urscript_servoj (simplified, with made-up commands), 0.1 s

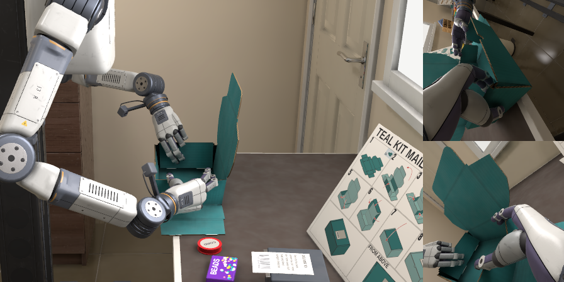R joints -28 29 -11 96 141 -47 -47, 319 -133 80, 0 100 -8, 99 1 11, 81, tips 20 2 127, 24 97 126, 8 99 126, -10 41 60, -21 41 54. L joints -25 31 -25 128 32 -48 -70, 302 98 43, 50 0 -87, 0 100 1, 24, tips 16 -27 124, 23 -67 125, 5 -64 123, -10 -42 56, -22 -42 51. Torso joints 768. Base. Camera 240 -1583 720, 9 93 -35, 100 -8 3
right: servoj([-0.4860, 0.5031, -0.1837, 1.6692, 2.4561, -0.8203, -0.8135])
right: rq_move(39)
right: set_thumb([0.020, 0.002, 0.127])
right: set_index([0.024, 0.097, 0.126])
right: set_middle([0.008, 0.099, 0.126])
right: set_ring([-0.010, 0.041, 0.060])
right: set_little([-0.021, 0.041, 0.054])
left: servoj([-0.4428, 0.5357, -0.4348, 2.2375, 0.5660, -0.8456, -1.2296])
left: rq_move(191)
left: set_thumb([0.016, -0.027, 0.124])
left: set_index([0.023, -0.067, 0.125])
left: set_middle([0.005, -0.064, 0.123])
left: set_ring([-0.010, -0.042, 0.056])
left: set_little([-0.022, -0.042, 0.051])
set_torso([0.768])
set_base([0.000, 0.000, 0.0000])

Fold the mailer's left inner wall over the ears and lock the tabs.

right: servoj([-0.4824, 0.5007, -0.1851, 1.6639, 2.4547, -0.8204, -0.8153])
right: rq_move(34)
right: set_thumb([0.015, 0.000, 0.126])
right: set_index([0.024, 0.098, 0.126])
right: set_middle([0.006, 0.099, 0.126])
right: set_little([-0.020, 0.041, 0.054])
left: servoj([-0.4446, 0.6157, -0.4284, 2.2002, 0.7472, -0.7116, -1.2816])
left: rq_move(233)
left: set_thumb([0.019, -0.053, 0.115])
left: set_index([0.022, -0.052, 0.120])
left: set_middle([0.006, -0.052, 0.119])
